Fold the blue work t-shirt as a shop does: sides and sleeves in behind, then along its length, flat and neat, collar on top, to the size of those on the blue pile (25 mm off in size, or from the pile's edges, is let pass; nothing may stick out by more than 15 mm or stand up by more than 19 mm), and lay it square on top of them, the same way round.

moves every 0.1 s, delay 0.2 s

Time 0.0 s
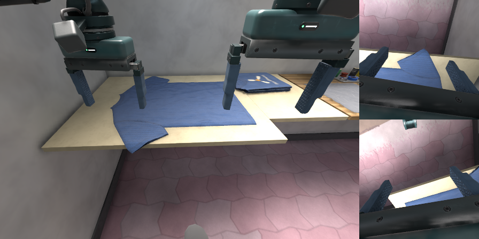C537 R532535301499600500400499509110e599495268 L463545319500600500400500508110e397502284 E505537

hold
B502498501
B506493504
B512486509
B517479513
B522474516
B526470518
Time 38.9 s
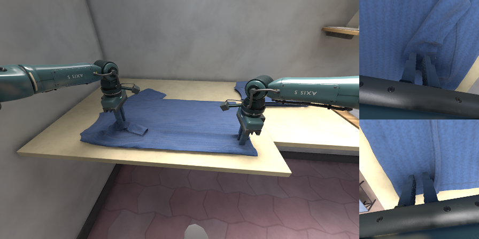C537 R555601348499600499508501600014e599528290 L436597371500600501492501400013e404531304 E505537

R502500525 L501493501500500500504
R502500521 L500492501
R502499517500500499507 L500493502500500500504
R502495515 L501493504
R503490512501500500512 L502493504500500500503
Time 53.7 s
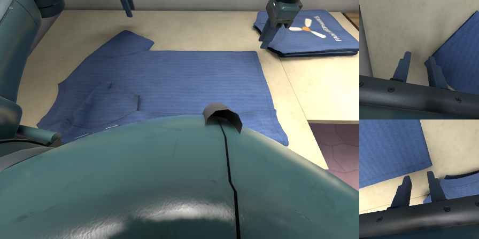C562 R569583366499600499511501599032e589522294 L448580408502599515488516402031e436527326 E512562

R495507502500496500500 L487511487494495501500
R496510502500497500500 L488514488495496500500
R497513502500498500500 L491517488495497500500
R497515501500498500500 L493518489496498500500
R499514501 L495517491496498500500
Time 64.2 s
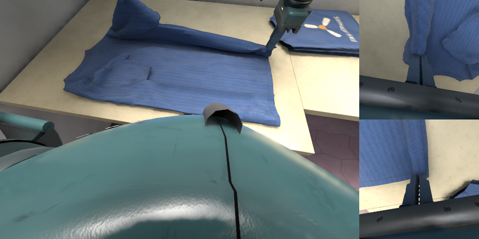C562 R575583362500600500517500599004e596521290 L450557386500600500482499402002e419513319 E512562

R499500493 L496503478
R499501491 L495504474
R498501490 L494506470
R498501490 L494508468
R498502490 L494511468
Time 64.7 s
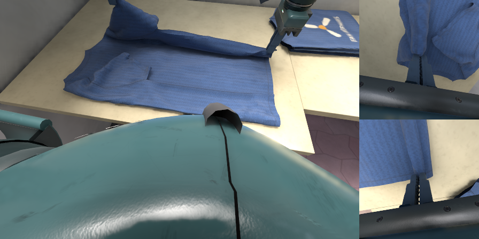C562 R574584358500600500517500598004e599521288 L448559375500600501483501401002e408512314 E512562

R498503490 L494513470499500500500
R498504490 L494515471
R499504491 L495517472
R499505491 L495519474
R499505492500500501500 L495521476e485506487
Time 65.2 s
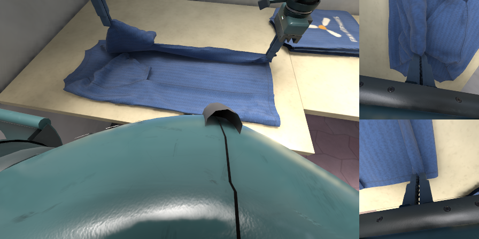C562 R573585353501600500517500598004e603520285 L445565359500600501483501402002e394516305 E512562

R498505492 L496522478
R498505493 L496522479
R499505494 L496524481
R499506495 L497525484
R499506496 L498524487
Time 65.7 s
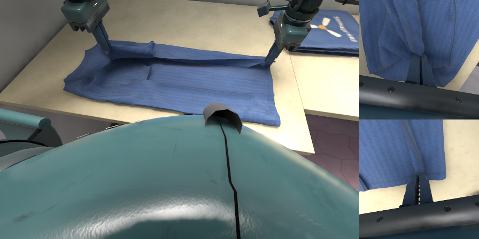C562 R572587349500600500517500598004e606520283 L442577347500600501483500402002e386520299 E512562

R500505497 L498523490
R500504497 L498519493
R500504498 L499514495
L500509498
R500501500 L500506499
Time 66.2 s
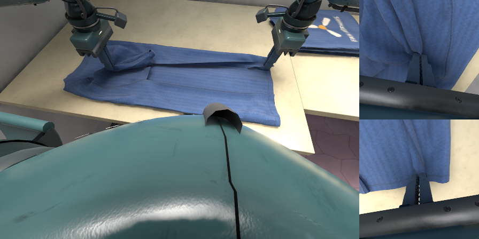C562 R572590347500600500517500598004e607521282 L441588341500600500483500402002e383525296 E512562

L500503499
hold
hold
hold
R500500498 L499500499
R499501497 L499500498
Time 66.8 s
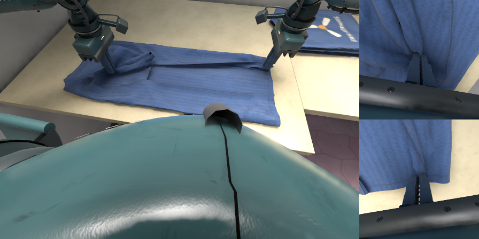C562 R572591347500600500517500598004e607521282 L441591340500600500483500402002e382526295 E512562

R499501495 L499500496
R499501494 L499500495
R499500493 L499500494
R498501492 L499501493499500500500
R499501492 L499501493
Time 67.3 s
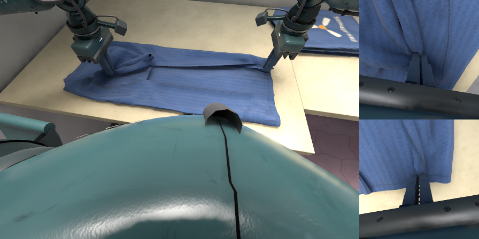C562 R571591345500600500517500598004e608521281 L441591339500600500483500402002e381527294 E512562

R499501493 L499501494
R499500495501500499500 L499500495
R499500496 L500500496
R500500498500500500500
hold
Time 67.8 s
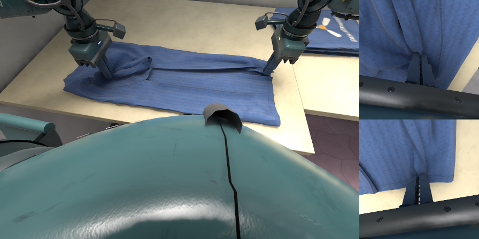C562 R571591341501600501517499598004e610521279 L440591335500600500483500402002e380527293 E512562

hold
hold
R500501502 L500501499
R500501504 L499502498
R500501504 L499503497
R500501503499500500510 L500502497500500500512
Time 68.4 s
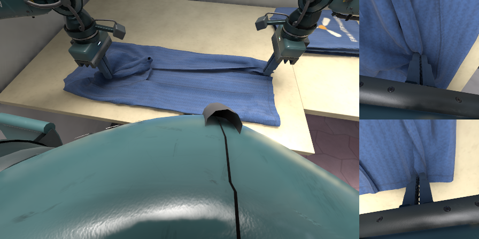C562 R571591341500600500517500598004e610521279 L441591335500600500483500402002e380527292 E512562

R500501500 L500501495
R499500496500499500519 L499501494500500500521
R499499494 L498500493
R499498494 L498498494
R500495497 L499493496
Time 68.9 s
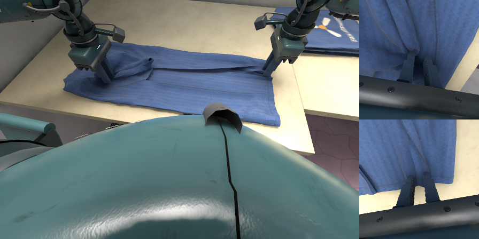C562 R571592342500600500517500599023e610521279 L440592333500600500483500402022e379528291 E512562

R500491500e499493499 L500486499
R499487505 L499479502
R498487509 L498474505
R497489513 L496471508e500491499
R496492514 L494472509500500500500e501490499
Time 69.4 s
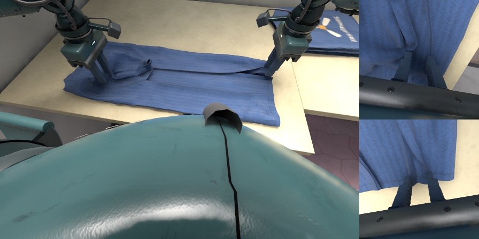C562 R570588341500600500517500599028e610519278 L440587331500600500483500402028e378527289 E512562

R496495512 L493477509
R496497509 L494484508
R498498505 L497492505
hold
hold
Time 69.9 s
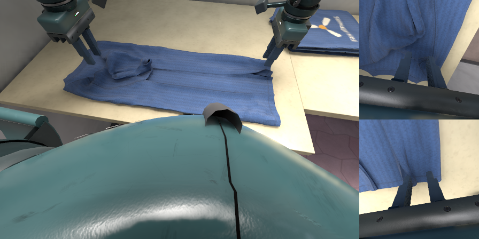C562 R568584347500600500517500599028e605518282 L437573336500600500483500401028e378524289 E512562

R501501500 L500500501500499500500
R501502501500501500497 L500500502500498500500
R502503502 L500500503500496500500
R503503503500500500495 L501500504500494500503
R504504504 L501500506500491500500
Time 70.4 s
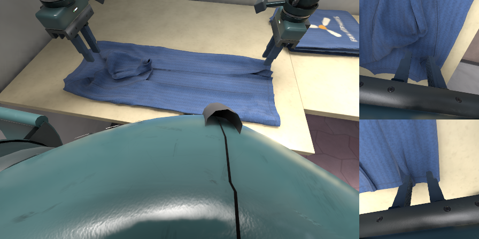C562 R569584348500600500517500598025e605518283 L437573337500600500485500401028e379523290 E512562

R505506505500500500496 L502501508500489500504
R505507506 L502501509500486500500
R505507506500501500495 L503501510500485500503
R504508505 L503500511500484500500
R503508503 L503501511500483500503
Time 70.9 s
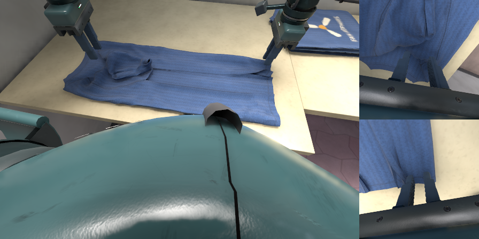C562 R571587350500600500517500598015e604520284 L437573341500600500505500400037e380523292 E512562

R502509502 L503501511500483500500
R501509502 L503501511500483500503
R501509501 L503501511500483500500e507494507
R500508501 L503502511500483500503
R500506500 L503502511501484500500
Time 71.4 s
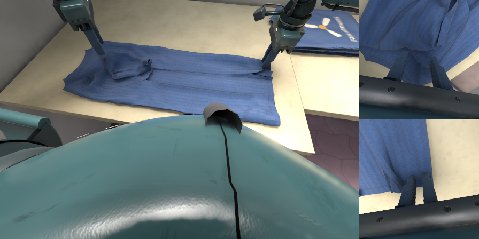C562 R572592352500600500518500598014e604522285 L439574346500600500536499407043e383521296 E512562

L503502511500484501503
L503502511500483501500
R501501501 L504502511500483500503
R501501502 L503502511500483500500
R500501503 L503502511500483500503
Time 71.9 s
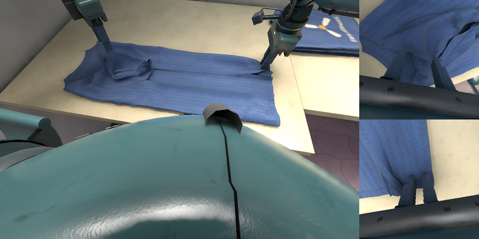C562 R572594352500600500518500598014e604524285 L441575352500600500563500422052e387520300 E512562

R501501505 L504503511500483500500
R501501506 L504503511500484500500
R501501505 L503503511500484500500
R500500503 L503503510500483500506
R499498501 L504503511500483500500
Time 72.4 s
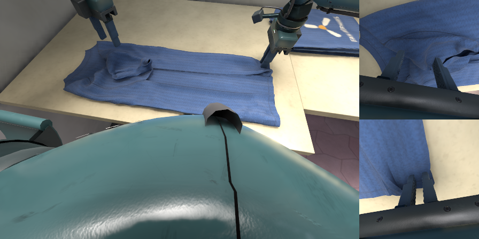C562 R573594354500600500518500598014e602524286 L442576358500600500584500445055e391519304 E512562

R498496500 L504503511501484500500e509496507
R498495499 L504504512501485500503
R497495498 L504505512500486500506
R498497497 L504507513500487500500
R498499496 L505508514500487500503
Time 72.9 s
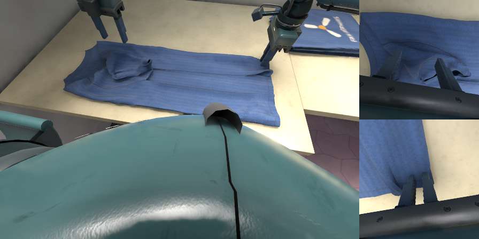C562 R572592354500600500518500598014e602524287 L444578364500600500596500472067e395518307 E512562

R498499494 L505509513500487500500
R497500492 L505510512500487500503
R497500490 L504511510500487500500
R498500489 L504510509500487500500
R497500488 L502510506500489500500
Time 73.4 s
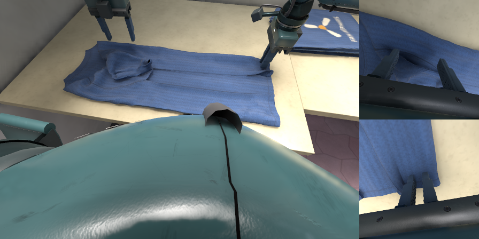C562 R571592351500600500518500598014e603523285 L447583371500600500600500497073e401520312 E512562

R497500487 L501509503500491500500
R497500486 L500510501
R497500486e507495492 L501511499501498500503
R497500485e507493491 L501510498
R496500485 L500508499500500500500
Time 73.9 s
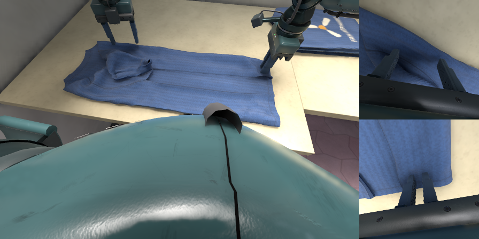C562 R569592344500600500518500598014e607521282 L448588373500600499599500512073e404522314 E512562

R496500486 L500505499
R497500487 L500502498
R497500487 L500500495
R497500488500500501500 L501500494
R498500490 L502501492
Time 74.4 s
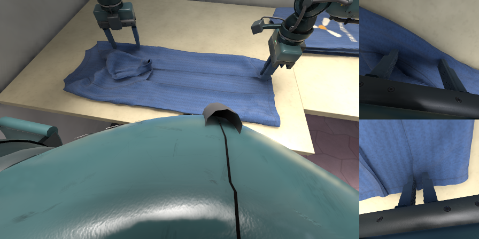C562 R567592337500600500518500598014e610519278 L448591372500600500599500513076e403523314 E512562

R498499491 L502501490
R498499493 L501500488
R498500495 L501500487
R499500497 L502500486
R500499499 L502500484e493496494
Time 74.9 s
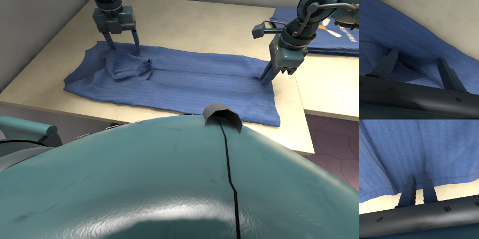C562 R566592332500600500518500598014e613519275 L449591367500600500599500513076e400523312 E512562

R500496500 L502500482e493496494
R499493500 L502500481e492497493
R499490500 L502501480
R499489500 L502501480
R499488500 L502500481500500500497
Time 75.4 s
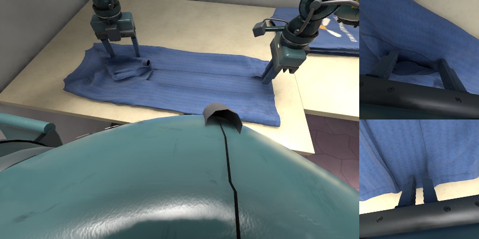C562 R566589331500600500518500598014e613518274 L450591358500600500599500513076e396521309 E512562

R500489500 L502500483
R500492500 L502500486
R500494500 L501500489
R500496500 L501500492
R500497500 L501500495
